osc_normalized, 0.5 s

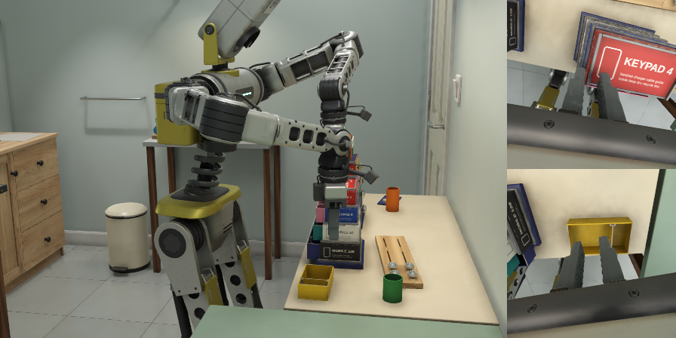R 410 -210 135, 1 0 -100, 34 -94 0, 20. L 353 57 225, 10 1 -100, 19 -98 1, 17. Base. Camera 733 -1475 577, -37 90 -22, 93 37 -2

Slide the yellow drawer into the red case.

[-0.105, -0.096, -0.066, -0.002, 0.010, 0.572, 0.64, 0.000, 0.003, 0.136, 0.000, 0.000, 0.000, 0.70, 0.000, 0.000, 0.000]
